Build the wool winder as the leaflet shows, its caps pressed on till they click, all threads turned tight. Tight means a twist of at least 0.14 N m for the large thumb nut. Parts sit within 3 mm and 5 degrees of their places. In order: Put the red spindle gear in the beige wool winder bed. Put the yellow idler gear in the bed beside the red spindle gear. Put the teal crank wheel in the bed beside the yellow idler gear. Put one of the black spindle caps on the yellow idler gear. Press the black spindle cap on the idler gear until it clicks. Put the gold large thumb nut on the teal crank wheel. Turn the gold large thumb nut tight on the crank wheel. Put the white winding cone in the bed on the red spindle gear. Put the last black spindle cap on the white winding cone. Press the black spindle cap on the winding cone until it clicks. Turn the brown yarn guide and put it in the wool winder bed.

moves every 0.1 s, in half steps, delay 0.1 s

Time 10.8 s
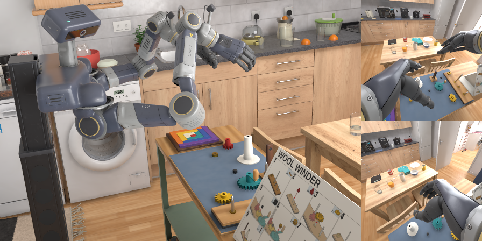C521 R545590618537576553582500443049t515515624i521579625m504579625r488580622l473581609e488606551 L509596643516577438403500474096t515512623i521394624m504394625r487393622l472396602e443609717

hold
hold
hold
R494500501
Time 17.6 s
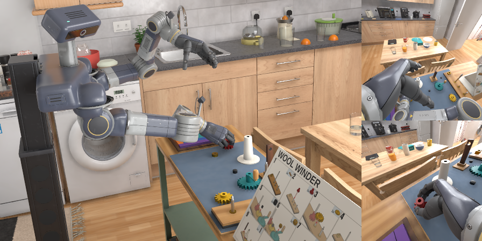C521 R534687676541575552579500438023t515526625i524564625m507565625r490540566l479539560e486634589 L509596643516577438403500474096t515512623i521394624m504394625r487393622l472396602e443609717

Rt500505500i500495500m500495500
Rt499500500m499500500
Rt500508498i499496499m500497499r500500499l500500499
R495498496t501517495i499493497m500494497r500500497l500500497
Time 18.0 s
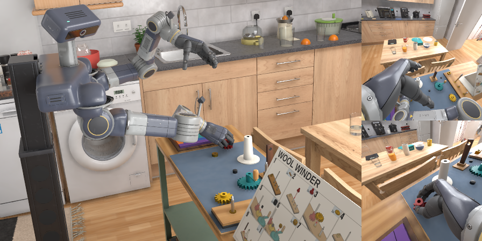C521 R534687676541575552579500438019t515527625i524561626m506562625r490540566l479539560e486635589 L509596643516577438403500474096t515512623i521394624m504394625r487393622l472396602e443609717

R492484488t502523492i498490496m500491496l501500497
R488468474t503521493r500500497
R480460445t503521493i498488496m499490496r500500497l501501497
R475456420e515482435
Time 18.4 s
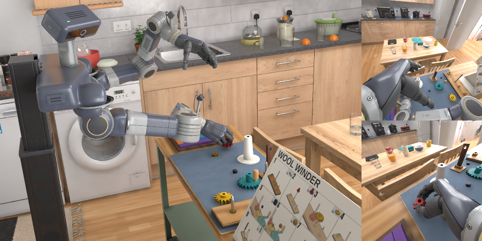C521 R533683673541575553579500438016t514531624i524562625m507561625r490540563l479539557e487633586 L509596643516577438403500474096t515512623i521394624m504394625r487393622l472396602e443609717

R475456407500502500500r500500497l500500498e512480422
R478456404500504500500t504521493r500500497l500500498e505488424
R479460403500506500500e501488420
R485460402500506500500r500501497l500501498e495484424
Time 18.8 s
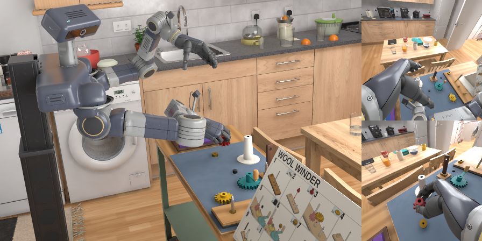C521 R528673652542574552577500437015t515531624i524561625m506561625r491540559l479540554e490629568 L509596643516577438403500474096t515512623i521394624m504394625r487393622l472396602e443609717

R489462403499508502500e491484420
R493462401499508502500e484488422
R496464401500508500500r499501499l500501499e478484423
R499464401500510500500e473484426
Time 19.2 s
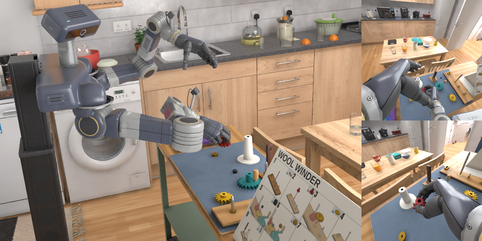C521 R527664630545575549574500433016t515530624i524561625m506561625r491541557l479540552e488624548 L509596643516577438403500474096t515512623i521394624m504394625r487393622l472396602e443609717

R503464402500510500500e467486426
R508464403500510500500r500501499l500501499e463484428
R510466402500510500500e458490434
R515464403500510500500e456492440
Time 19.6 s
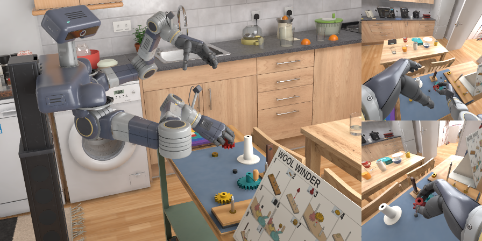C521 R530655606549574546568500427015t515530624i524561625m506561625r490542556l478542551e476618524 L509596643516577438403500474096t515512623i521394624m504394625r487393622l472396602e443609717

R520466403500510500500e455490445
R523470403500510500500e453490453
R528468404500510500500e460492464
R532470405500510500500e466496472
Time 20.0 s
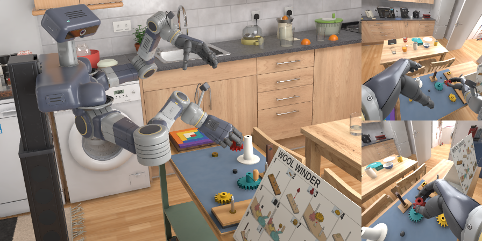C521 R535649587552574542563500422015t515530624i524561625m506561625r490543556l478542551e464616512 L509596643516577438403500474096t515512623i521394624m504394625r487393622l472396602e443609717

R536474406500508500500e474500481
R539476405498508499500e485502490
R543480406500508497500e497502500
R546486413501508498500e511502506
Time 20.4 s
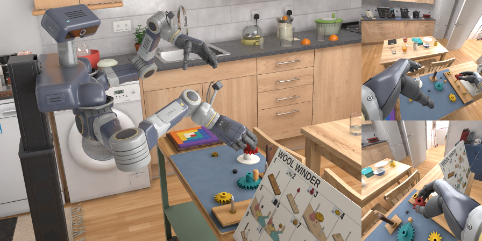C521 R544643566554575539558500419015t515530624i524561625m506561625r490543556l478542551e451614503 L509596643516577439403500474096t515512623i521394624m504394625r487393622l472396602e443609717

R538494432
R527504455500504500500
R513512477
R502508494
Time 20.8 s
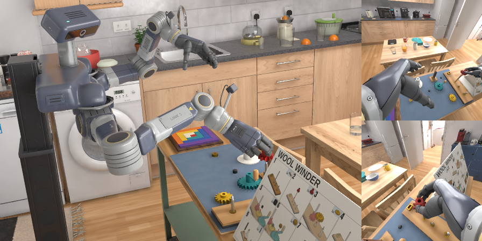C521 R552643552556574537555500417015t515530624i524561625m506561625r490543556l478542551e446615500 L509596643516577439403500474096t515512623i521394624m504394625r487393622l472396602e443609717

R497504500
hold
hold
hold
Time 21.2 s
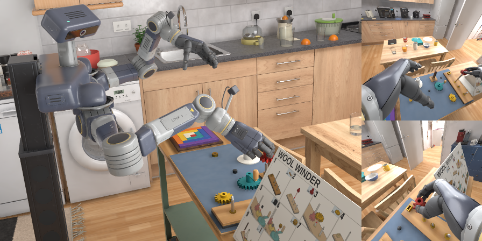C521 R553644552556574537555500417015t515530624i524561625m506561625r490543556l478542551e446616501 L509596643516577439403500474096t515512623i521394624m504394625r487393622l472396602e443609717

hold
hold
hold
R494500501
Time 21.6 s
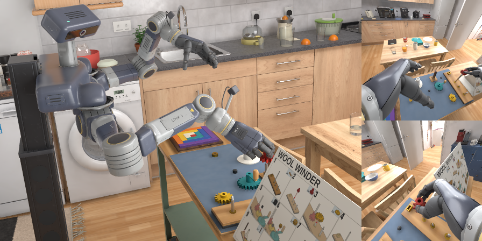C521 R553644552556574537555500417015t515530624i524561625m506561625r490543556l478542551e446616501 L510596643516577439403500474096t515512623i521394624m504394625r487393622l472396602e443609717

hold
hold
hold
R494502501499500502500
